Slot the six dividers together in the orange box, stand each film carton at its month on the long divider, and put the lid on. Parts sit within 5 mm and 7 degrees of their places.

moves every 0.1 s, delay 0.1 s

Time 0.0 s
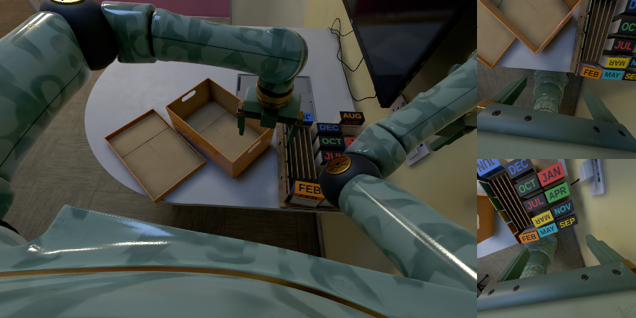C560 R594605323500600500598500481110e539579286 L510608331500600500598501480110e439541326 E511560

hold
B501502500
B504507501
R499499500 L499500500 B508514502
B512521503
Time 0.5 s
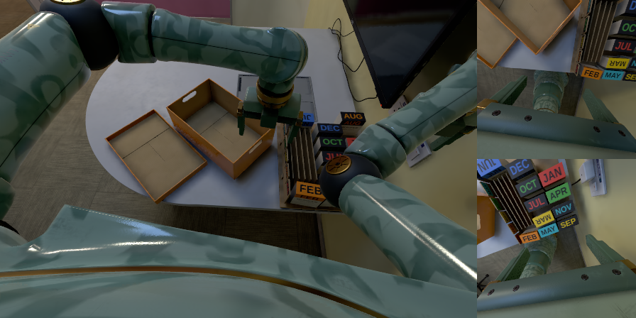C560 R594605324500600500598500481110e538579287 L510608331499600500598501480110e439541326 E511560

B516528503
B519534504
B521539504
B523542505
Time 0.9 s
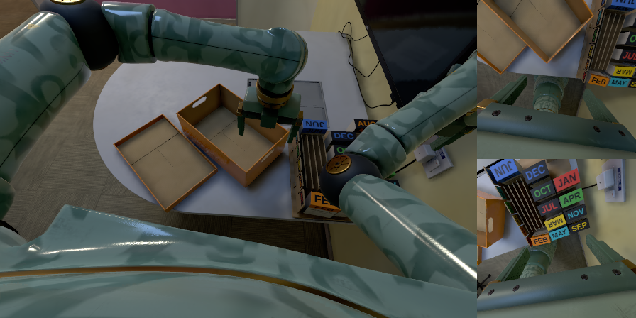C560 R594605324500600500598500481110e539579286 L510608331499600500598501480110e439541326 E511560

B525545505
B526547506
R500500500 B527548506
B527548506
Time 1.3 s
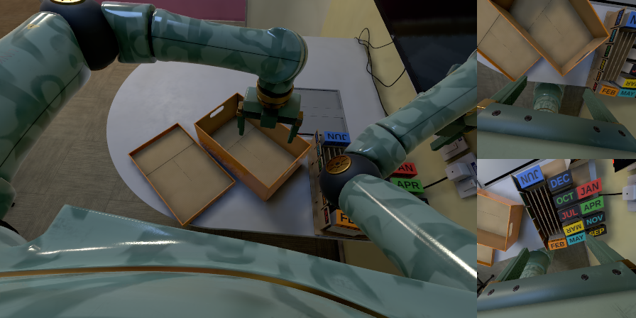C560 R594605323500600500598500481110e539579286 L510608331500600500598501480110e439541326 E511560

B526546505
B524543505
B521539505
B519535504
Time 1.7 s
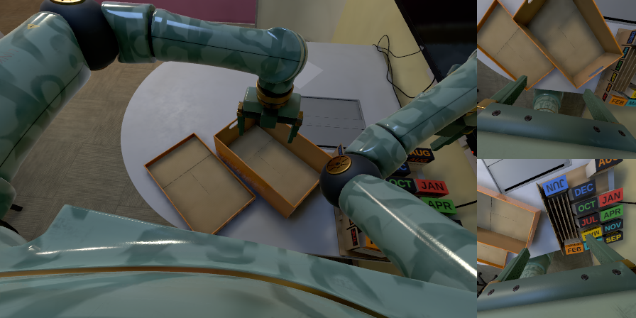C560 R594605323500600500598500481110e539579286 L510608331500600500598500480110e440541325 E511560

B516529503
B513522503
B509515502
B505509501
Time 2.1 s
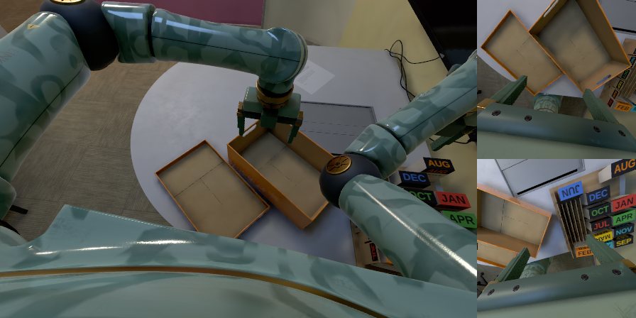C560 R594605323501600500598499481110e540579285 L510608330500600500598500480110e440541325 E512560

hold
hold
hold
hold
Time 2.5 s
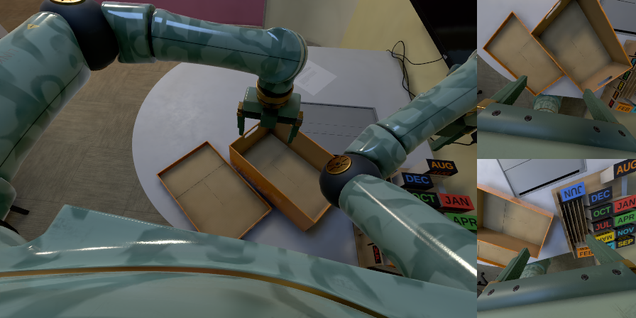C560 R594605324500600500598500481110e539579286 L510608331500600500598501480110e439541326 E511560

hold
hold
hold
hold
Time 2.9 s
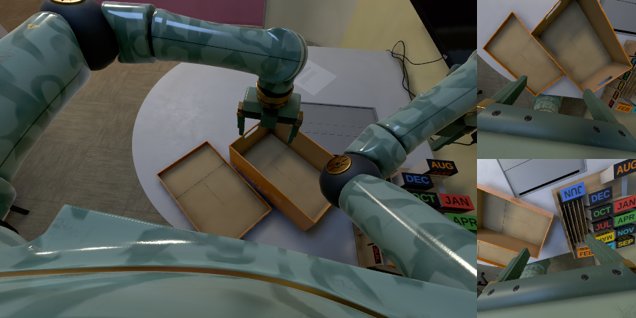C560 R594605323500600500598500481110e539579286 L510608331500600500598500480110e440541326 E511560

R501499499
R504497498498497497500
R510492496493492493500
R518485493488487488500e506497504
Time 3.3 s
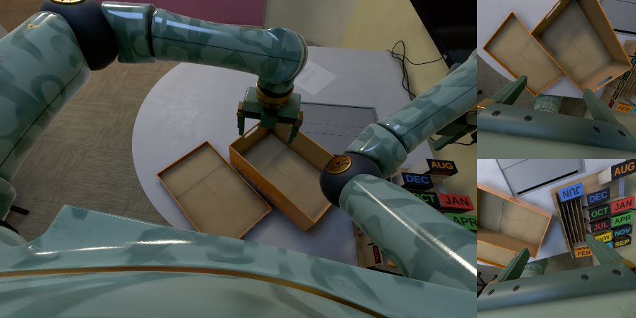C560 R596603323505600496599494486110e540578287 L510608331500600500598501480110e439541326 E511560

R526475490483482483500e509497504
R533464488476478479500e511495505
R537448487469475476500e513493507
R539428486461474473500e515492507
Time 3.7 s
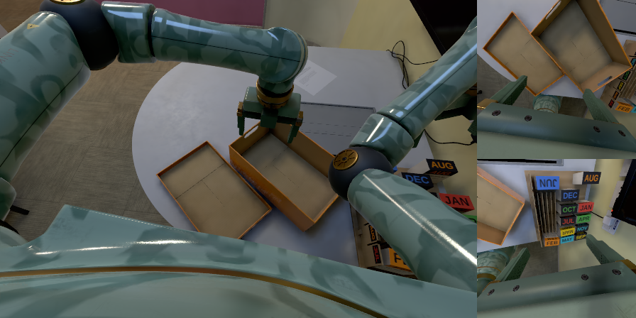C560 R609588318539587470592467523110e544576289 L510608331500600500598501480110e439541326 E511560

R535404487451475469500e518490508
R525376492442481466500e521487509
R507356498442491464500e527484510
R496353501464498462500e535477511
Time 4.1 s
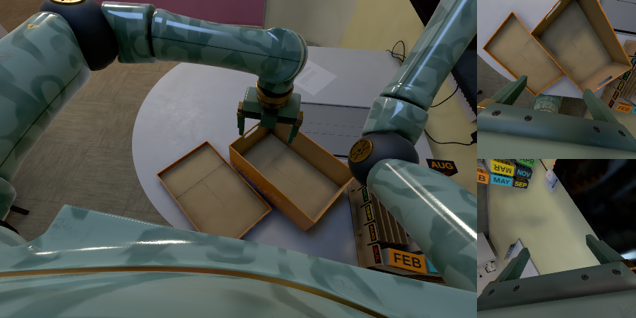C560 R620539315578522442562470572110e553569293 L510608331500600500598501480110e439541326 E511560

R496364499498495460500e545470510
R498373492519487459500e552463508
R492379487524482457500e554460503
R480386485521480456500e553459497
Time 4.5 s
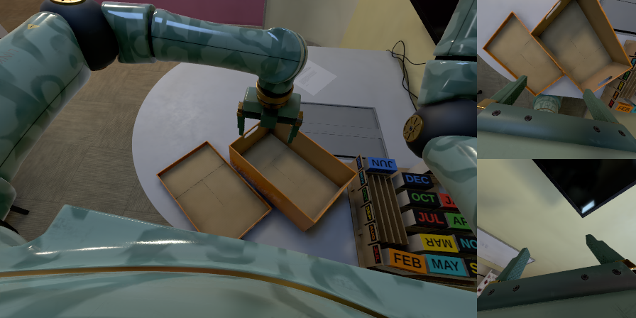C560 R617485313585480451525434571110e572554297 L510608331500600500598501480110e439541326 E511560

R470396486516479457500e553458490
R462409488510479458500e550459485
R459424492504481460500e547461480
R459440498499482463500e545463475
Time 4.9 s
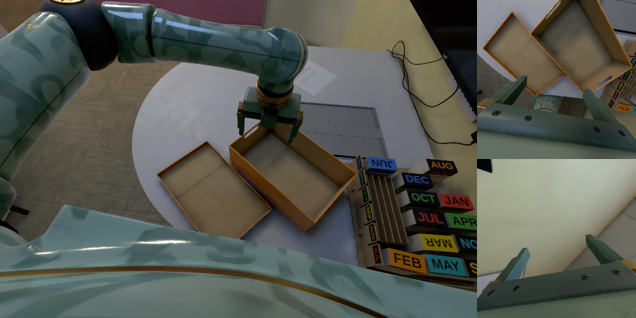C560 R602446308572439467463427557110e592537292 L510608331500600500598500480110e439541326 E511560

R463455504495484467500e541468472
R469469509492486472500e536472471
R476480513490487477500e530475470
R483489515489489482500e525480473
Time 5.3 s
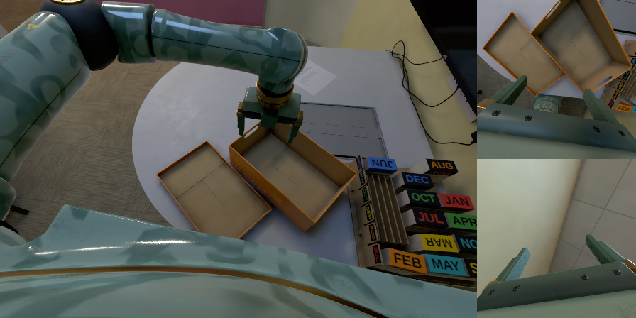C560 R589432312546412487428454552110e607524281 L510608331500600500598500480110e439541326 E511560

R489496515489491486500e522485474
R494500513489492490500e517488478
R498502511491494493500e514492481
R500503508494496496500e508494488
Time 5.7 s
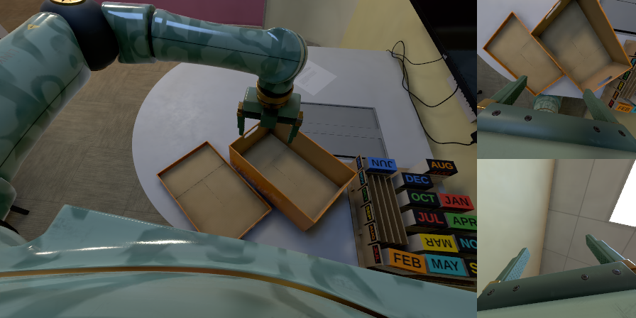C560 R586432317532405504417474549110e614520272 L510608331500600500598501480110e439541326 E511560

R500502505496498498500e505496492
hold
hold
hold
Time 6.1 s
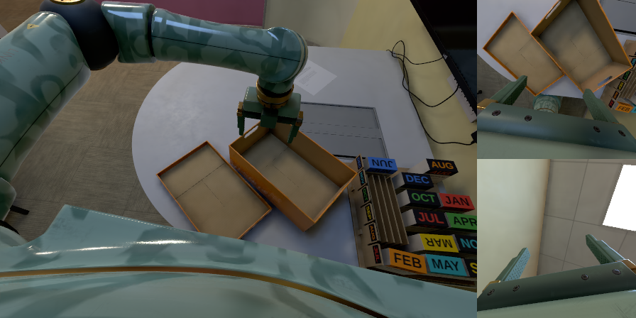C560 R586432319530405508416477548110e616518269 L510608331500600500598500480110e439541326 E511560

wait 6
R498499500499500498500
R494499502498501496500
R491499504497503494500
R486500507495504491500
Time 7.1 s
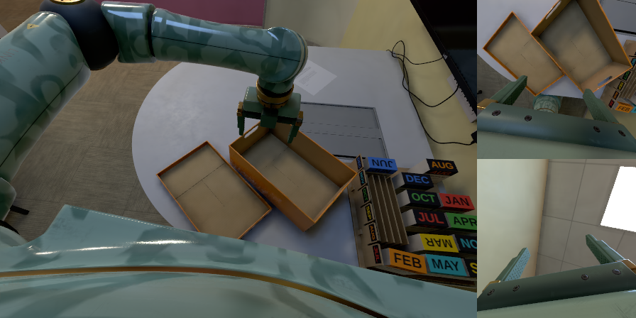C560 R584432319527404509415481550110e616518269 L510608331500600500598501480110e439541326 E511560

R483501510494505488500e503503497
R479502512492506485500e503504497
R476505516491506483500e504502495
R473510519489506480500e505502493
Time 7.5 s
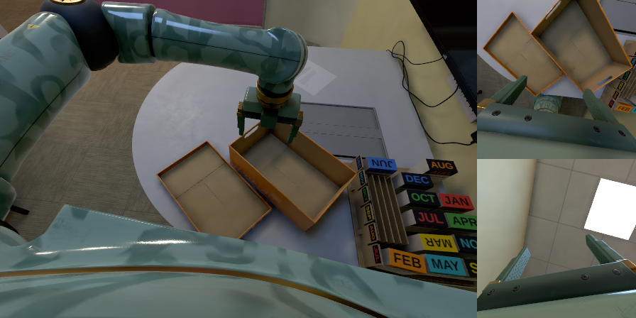C560 R577433324510402518418502557110e617519267 L510608331500600500598501480110e439541326 E511560

R470514522488507478500e505502493
R469521526486508476500e505503493
R468527528485508474500e505503493
R468536530484507472500e506502491
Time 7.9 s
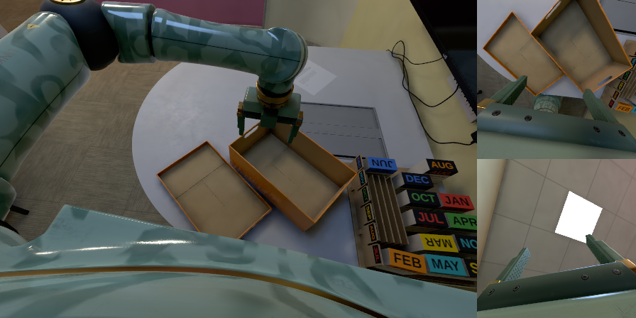C560 R566439333485407533428533561110e619520265 L510608331500600500598500480110e439541326 E511560

R469544530483506470500e506503491
R472553529481505469500e507504489
R476562528480505469500e507502488
R482569524480504468500e507503488
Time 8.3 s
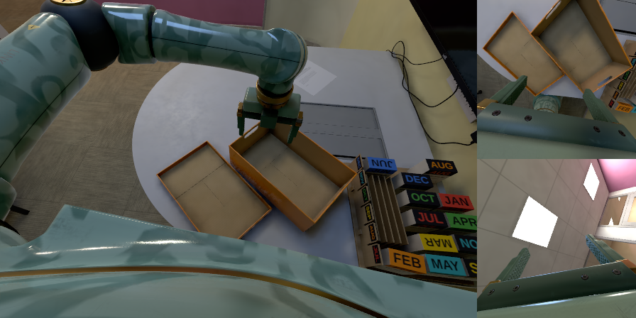C560 R552461347451436559461576551110e622522261 L510608331500600500598501480110e439541326 E511560

R487575519479503467500e506503490
R493580514478502467500e506503489
R499582506478500467500e505503490
R507583499478500468500
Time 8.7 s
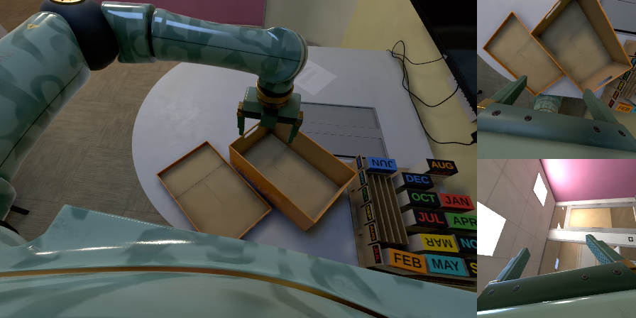C560 R548493355434484574504597525110e624523256 L510608331500600500598500480110e439541326 E511560

R513583492478498469500
R518579486479497469500
R523575480479496470500
R527568475480496472500
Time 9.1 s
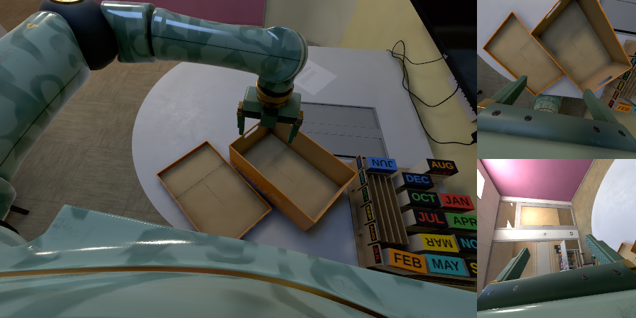C560 R553523351435530570542591500110e626524253 L510607331500600500598500480110e439541326 E511560

R530562471481495474500e504505491
R531554469482494476500e503505493
R531547469483494477500e502504495
R531540470484494479500
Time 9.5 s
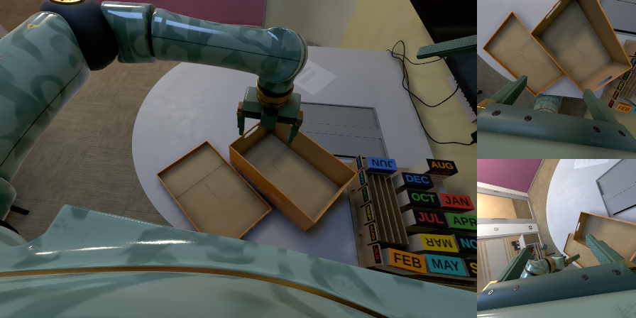C560 R567552338452572550575563482110e628526248 L510608331500600500598501480110e439541326 E511560

R530533471485494482500
R528526474487495484500
R525521476490495486500
R520515480491495488500
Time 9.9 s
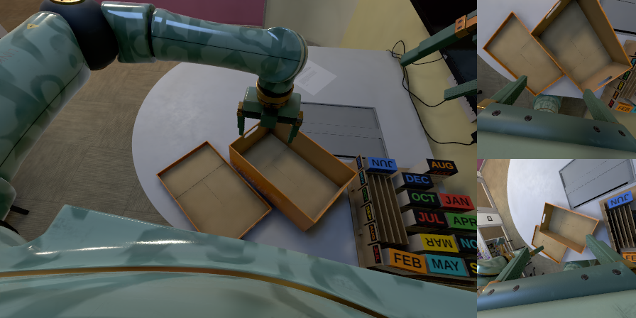C560 R578564327467589532589541478110e628526246 L510608331500600500598500480110e439541326 E511560

R516511484493496491500
R512508489495497493500
R508505492496498496500
R504502496
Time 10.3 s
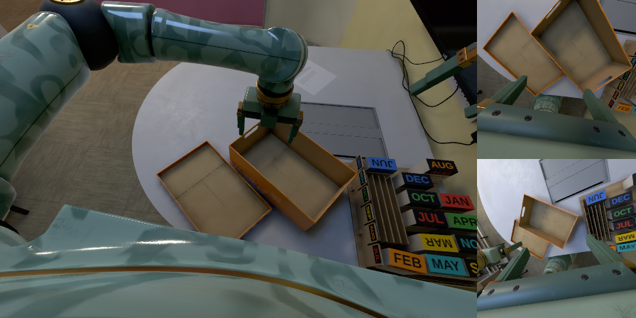C560 R586570320479596520595525481110e629526244 L510608331500600500598500480110e439541326 E511560

hold
R500499500500500499500
R499499500
hold
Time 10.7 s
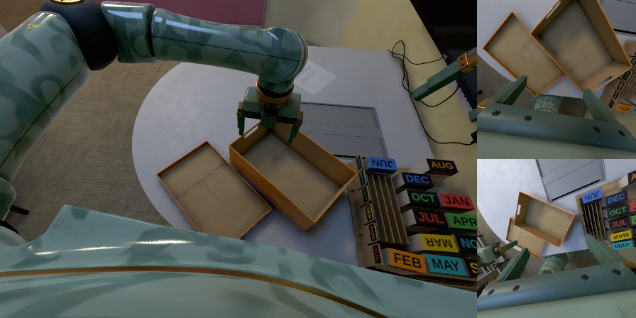C560 R587570320480596519595523481110e629526244 L510608331499600500598501480110e439541326 E511560

L499499500500501500500
L499498501500504500500
L498496502500508499500
L497495504500512499500
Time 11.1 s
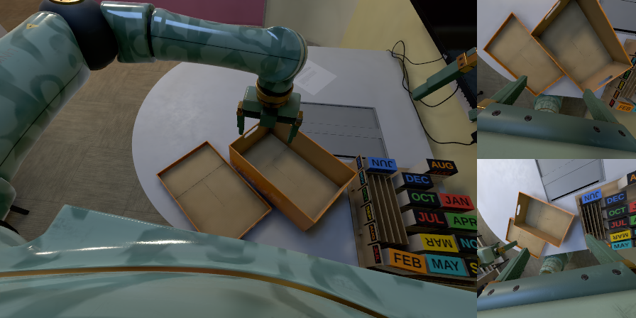C560 R587570320480596519595523481110e629526244 L510607331500600500597500476110e439541326 E511560

L495494505501515499500
L495492506501517499500
L495492506500519499500
L495492506500520499500
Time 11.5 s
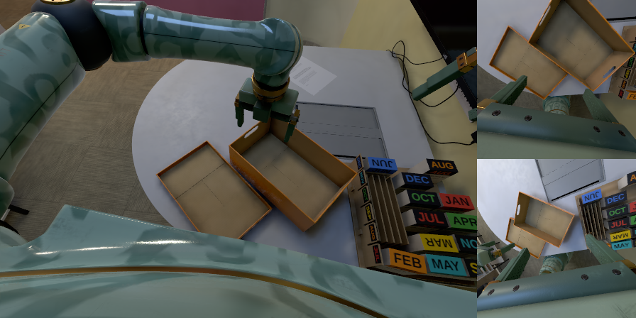C560 R587570320480596519595523481110e629526244 L508604333501600501589499455110e436541326 E511560

L495492506501519499500
L495491506501519499500
L495491507500519499500
L495492506500519499500
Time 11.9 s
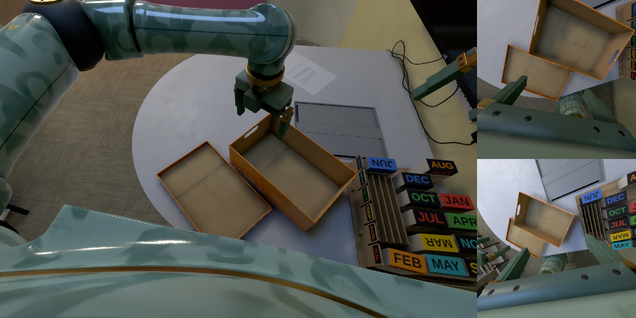C560 R587570320480596519595523481110e629526244 L506601336503600501573498431110e433541326 E511560

L495492506501519499500
L494492506501519499500
L495492506500519499500
L495492506500519499500
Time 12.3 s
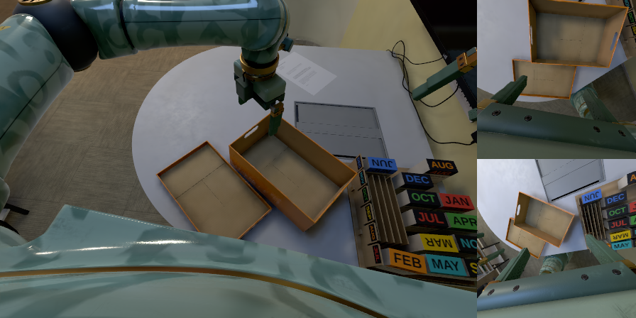C560 R587570320480596519595523481110e629526244 L504598339505600500550498414110e430542326 E511560

L495492506501520499500
L495491506501520499500
L494491506501519499500
L495492506500519499500
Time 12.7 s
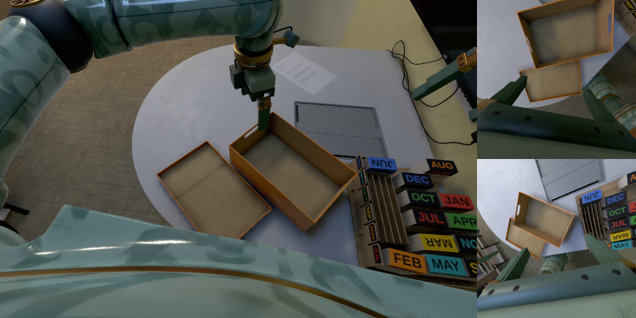C560 R587570320480596519595523481110e629526244 L502594342506600499523497403110e428542325 E511560

L495492506500519499500
L495492506501519499500
L494492506501519499500e497504499
L494492506500519499500e498504499
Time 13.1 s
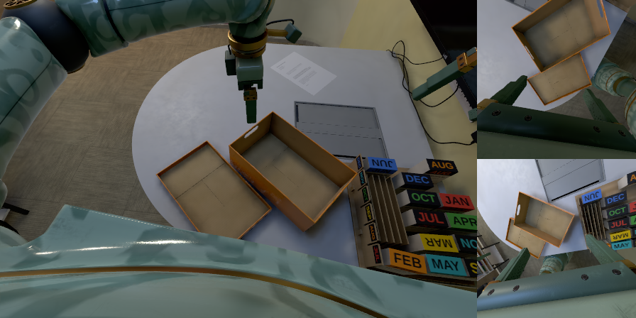C560 R587570320480596519595523481110e629526244 L500591344507600498495498400110e427543325 E511560

Re500504500 L495492506500519499500e500501500
L495491506501519499500e499501500
L495491506501519499500
L494492506501519499500
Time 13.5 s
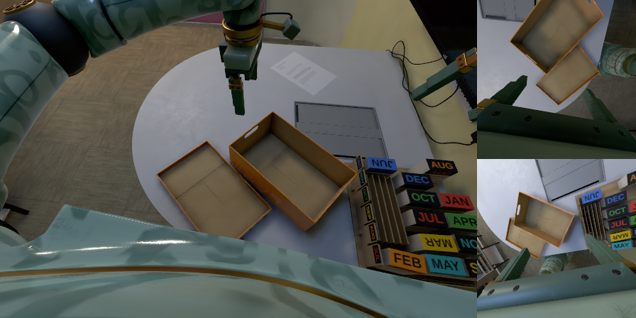C560 R587571320480596519595523481110e629527244 L497588347508600496467499406110e426544325 E511560

L494492506501519499500
L495492506500519499500
L496492505500518499500
L496493505501516499500
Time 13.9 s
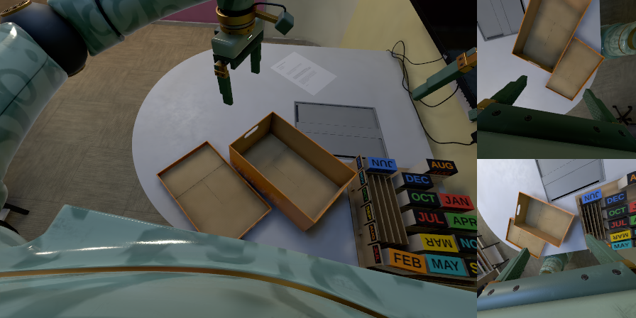C560 R587571320480596519595523481110e629527244 L495584350508599494442499419110e426544325 E511560

L496494504501513500500
L496496503500510500500
L498497502500506500500
hold
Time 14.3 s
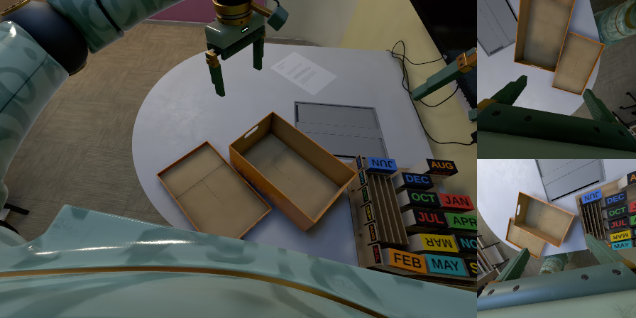C560 R587571320480596519595523481110e629527244 L494582351507599493429500430110e426543325 E511560

hold
hold
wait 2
L499499499
hold
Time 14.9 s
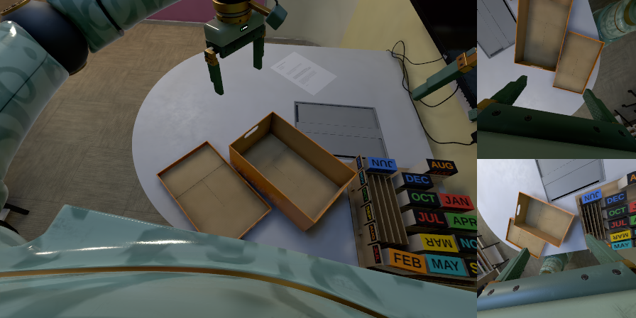C560 R587571320480596519595523481110e629527244 L494582351507599493428500431110e426543325 E511560

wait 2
R500501499 L500501499
R500505499e500507500 L500504499e499502501
R500510500e501514501 L500510500e498505502
R500515500e501520501 L500515500e497509502
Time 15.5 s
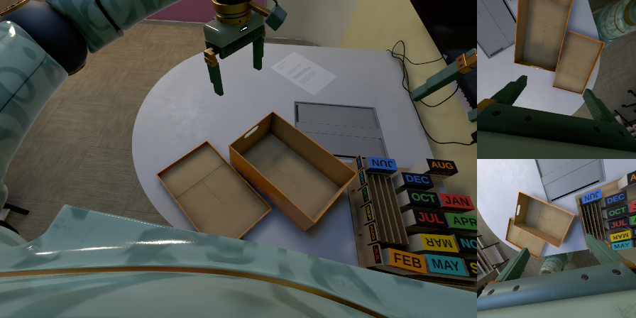C560 R587571319480596519595523481110e629528244 L494582351507599493428500431110e426543325 E511560

R500518500e501524501 L500519500e497513502
R500523500e501526501 L500523500e497517502
R500526500e501526501 L500526500e497520503
R500525500e501525501 L499525500e497520503
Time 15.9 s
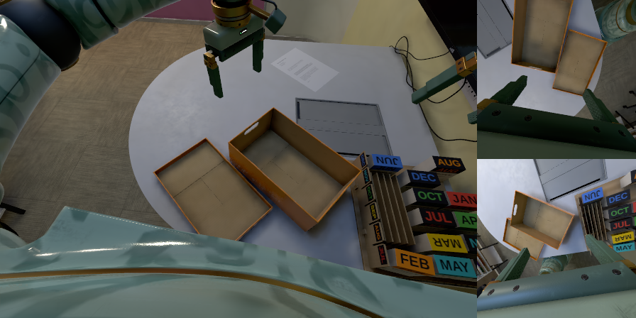C560 R587572318480596519595523481110e629531243 L493584350507599493428500431110e424542325 E511560

R500522500e501524501 L499523500e497519503
R500519499e501522501 L500519500e498517503
R499518499e501521501 L500517499e499517504
R499521500e501524502 L500521499e498519504
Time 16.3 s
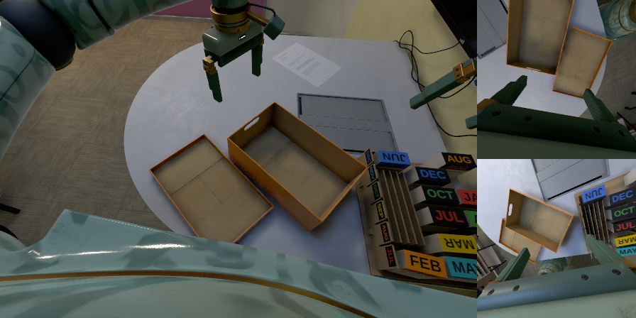C560 R586573316480596519595523481110e629532242 L493584348507599493428500431110e423541325 E511560

R500521500e501525502 L500522500e498520504
R500522500e502524501 L500521500e498519504
R500520499e502522502 L500519500e498519504
R500521499e502523502 L499521499e498520504
